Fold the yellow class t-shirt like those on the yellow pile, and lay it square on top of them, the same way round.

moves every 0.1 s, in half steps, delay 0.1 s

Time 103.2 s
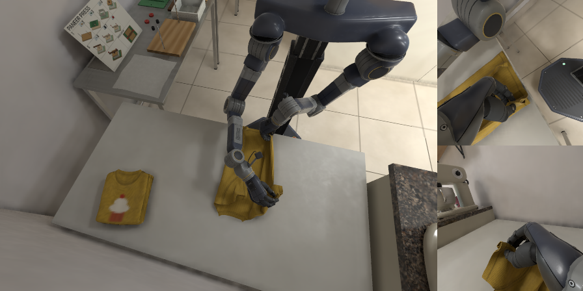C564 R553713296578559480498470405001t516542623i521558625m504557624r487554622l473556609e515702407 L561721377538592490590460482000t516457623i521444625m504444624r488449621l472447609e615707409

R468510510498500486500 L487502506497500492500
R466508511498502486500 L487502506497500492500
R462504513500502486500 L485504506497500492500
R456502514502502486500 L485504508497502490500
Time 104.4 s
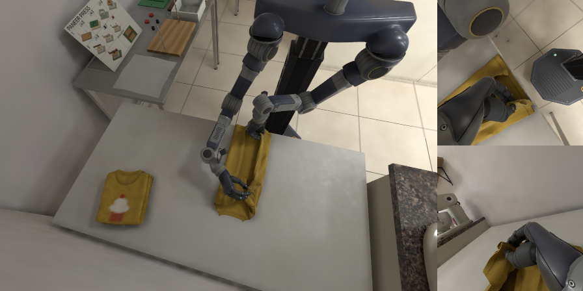C564 R525716304590536476484476404001t516542623i521558625m504557624r487554622l473556609e512702411 L550724381559580485578440483000t516457623i521444625m504444624r488449621l472447609e602699409

R464500513507502497500 L489506507499500494500
R468500514508502499500 L491504505499500494500
R474500512506502499500 L491504505
R479498509504502499500 L493504505498500498500
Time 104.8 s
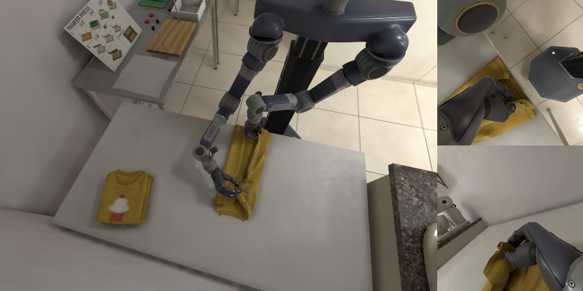C564 R516717307591534477482482403001t516542623i521558625m504557624r487554622l473556609e509701412 L547725382564575484573434484000t516457623i521444625m504444624r488449621l472447609e598697408

R489498507 L497502504
hold
L502500500500500500500
hold
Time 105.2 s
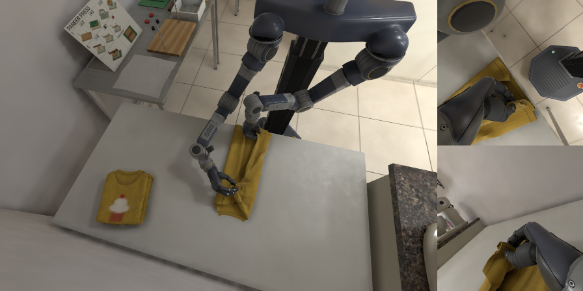C564 R514717308591534477481484403001t516542623i521558625m504557624r487554622l473556609e508701412 L546726382564575483573433484000t516457623i521444625m504444624r488449621l472447609e598696408

L502498502
L502498502
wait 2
R498500502502500502500t501506498 L500498502t500494498i499506498r500499500l500499500
R493504503501500504500t500499500i500498499m500501500r500503500l499503500 L498498502t500500499i499502499m500499500r500495500l500496500
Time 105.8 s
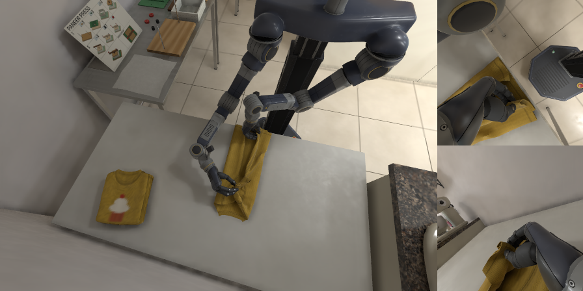C564 R514717308591534477481484403001t516542623i521558625m504557624r487554622l473556609e508701412 L546726382565574483573433484000t516457623i521444625m504444624r488449621l472447609e598696408

R489504505501500506500t500493501i500502500m500503501r500507500l500507500 L498500502t500507501i500497500m500496501r500491500l500494500
R487504506501500508500t500490502i500505501m500505501r500509500l500507500 L495500503t500510502i500496500m500495501r500491500l499492500
R485502506503500510500t500490502l500506500 L495496503502500502500t500512502i500493501m500494501r500492500l500493500
R481502505504500515500i500504500m500504500r500504500l500505500 L495494503501500504500t500507501r500496500l500494500
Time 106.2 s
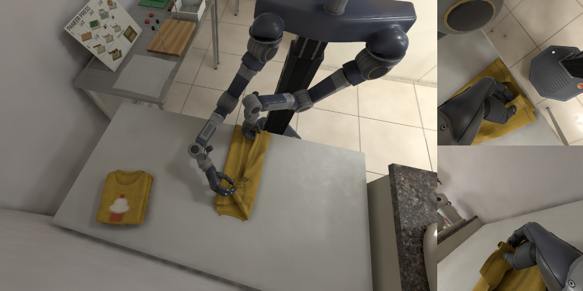C564 R510718309589539477482484403012t515534624i521561625m504561625r487561622l473562609e507700412 L544726382565575483573433484010t515465624i521440625m504440625r488439621l472439609e597695408

R479500507504500517500t500497500r500503500 L493490503501500506500t500506500i500494500m500495500r500495500l501493500
R475498508504500517500t500498500i500502500m500502500l500503500 L491486505501500508500t500502500i500498500m500497500r500497500l500496500
R472494510505500519500t500496500i500504500m500504500r500504500l500504500 L491482505503500510500t500505500i500495500m500494500r500494500l500494500
R472488510505500523500 L493476503502498514500t500503500i500497500m500497500r500497500l500497500
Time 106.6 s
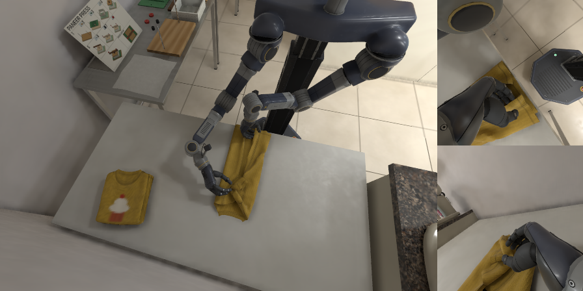C564 R505719310584549478484485402020t515530625i521564625m504564625r487565622l472567609e504699413 L543724383561577484576437483022t515472624i521435626m504435625r488434621l472432609e596695409

R472478510507500525500t500495500i500505500m500505500r500505500l500505500e473484508 L496468501499494518500t500506500i500494500m500494500r500494500l500494500
R477472509508500527500t500497500m500503500r500503500l500503500 L500464498499492520500t500503500i500498500m500498500r500498500l500498500e505504511
R481472505506500527500t500492500i500509500m500508500r500508500l500508500 L505466495499490520500t500508500i500493500m500493500r500493500l500493500
R489476505505498523500l500507500 L509470491499486520500t500506500
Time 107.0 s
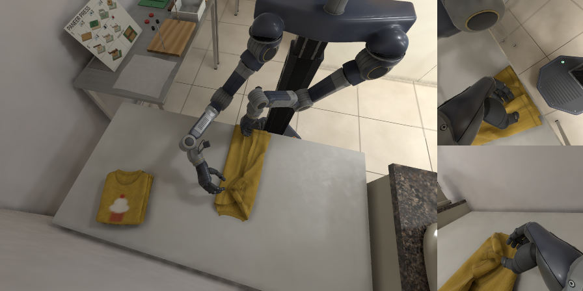C564 R498716312573565481486487402030t515525625i521569625m504570625r487570622l472572609e499696415 L541718383551585486584447486033t515477624i521429626m504429625r488429621l472427609e597696410

R492476503505498523500 L514470484499482520500
R492474503505498525500 L517468480499480522500
R490470503506498527500 L520464477498478526500
R492470503506498529500 L524464473496476526500
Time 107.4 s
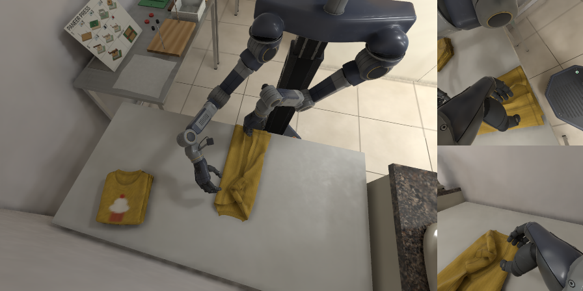C564 R495711312560579485490489401043t515518625i521577625m504576625r487576622l472579609e496693415 L543711380538592492593462498043t515482624i521424626m504424625r488423621l472421609e601698411

R496468501506498531500 L529466470496476526500
R500470502508498531500 L529470466498474526500
R502470500508498531500 L532472460501472522500
R504470499506496531500e477472491 L534474456501470518500
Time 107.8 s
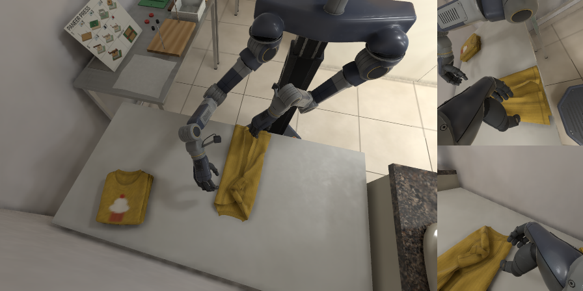C564 R492705313540591490493492401043t515518625i521577625m504576625r487576622l472579609e491689414 L547704373519598495597482517044t515482624i521424626m504424625r488423621l472421609e606702411

R506470499506496529500 L536476457502470516500
R506472501506496527500 L538478457500472516500
R506476499505496523500 L536482459500476514500
R507480497503498519500 L531486464500482512500e502500498
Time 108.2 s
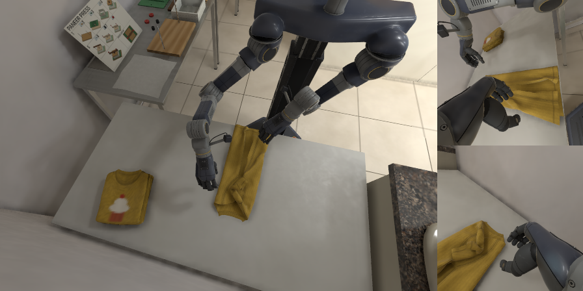C564 R492699313519598495497496400043t515518625i521577625m504576625r487576622l472579609e487683411 L554698363505600499592495538044t515482624i521424626m504424625r488423621l472421609e609704409

R504488501503498510500 L519492478501488506500
R502496502501498504500 L507498495500496502500
hold
R502498500
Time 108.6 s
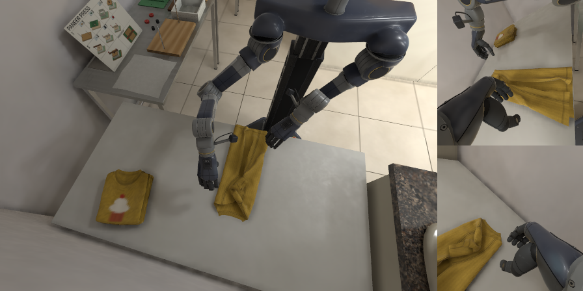C564 R492697312510599498499498400043t515518625i521577625m504576625r487576622l472579609e486680409 L558697358500600500588500547044t515482624i521424626m504424625r488423621l472421609e609704409

R504498501
R506498501 L506500501 B500499500
R508498499 L508500501 B500497500
R512498500 L510498499 B500495500
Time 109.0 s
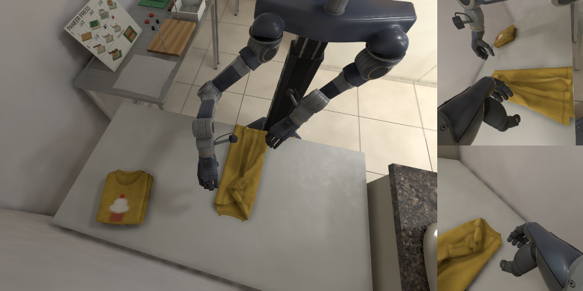C564 R492697312510599498499498400043t515518625i521577625m504576625r487576622l472579609e485680409 L559697358500600500589501547044t515482624i521424626m504424625r488423621l472421609e609704409

R514498500 L514498498 B500493500
R518500499 L519500497 B500492500
R521500495 L521500497 B500490500
R525498495 L525498495 B500489500
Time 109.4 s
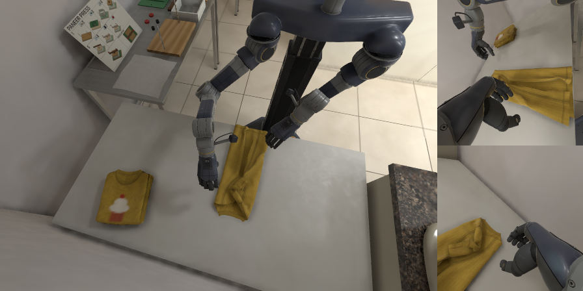C564 R492697312510599498499498400043t515518625i521577625m504576625r487576622l472579609e484680409 L558697358500600500588500547044t515482624i521424626m504424625r488423621l472421609e607704409

R527496496 L525498495 B500487501
R527498494 L527500496 B500486501
R529498494 L529500494 B500485500
R531498494 L531498494 B500485500
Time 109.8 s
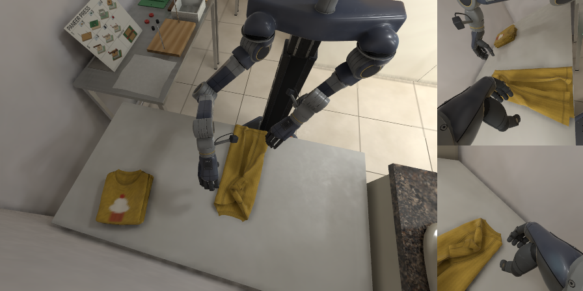C564 R492697312510599498499498400043t515518625i521577625m504576625r487576622l472579609e479681408 L558697358500600499588501547044t515482624i521424626m504424625r488423621l472421609e604705410

R533498495 L533498495 B500485500
R533498495e501496490 L533500493 B500485500
R531498494 L531500492 B500485500
R529498494 L529500494 B500485501
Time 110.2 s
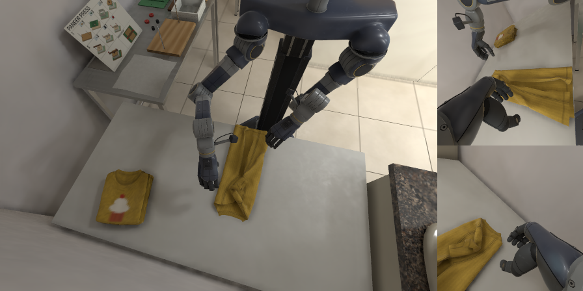C564 R492697312510599498499498400043t515518625i521577625m504576625r487576622l472579609e472681408 L559697358500600499588501547044t515482624i521424626m504424625r488423621l472421609e598706410

R529498494 L529498494 B500485501
R529498496 L529500494 B500486500
R527498496 L525500495 B500487500
R523498495 L523498497 B500489500
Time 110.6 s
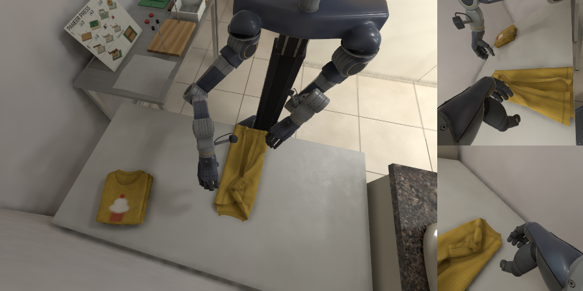C564 R492697312510599498500498400043t515518625i521577625m504576625r487576622l472579609e469681407 L558697358500600499588501547044t515482624i521424626m504424625r488423621l472421609e594707411

R521498497 L521498497 B500490500
R518498499 L519500497 B500492500
R514500498 L514500498 B500494500
R510500499 L512500500 B500496500
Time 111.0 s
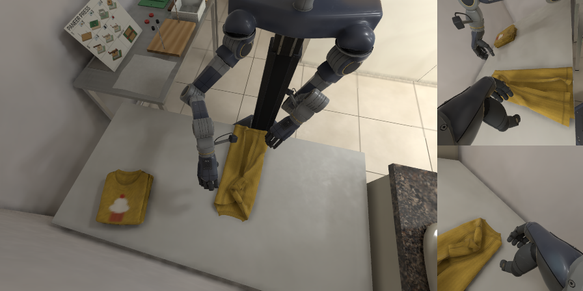C564 R492697312510599498500498400043t515518625i521577625m504576625r487576622l472579609e466681406 L558697358500600500588500547044t515482624i521424626m504424625r488423621l472421609e591707411

R508498501 B500497500
hold
hold
R502498500
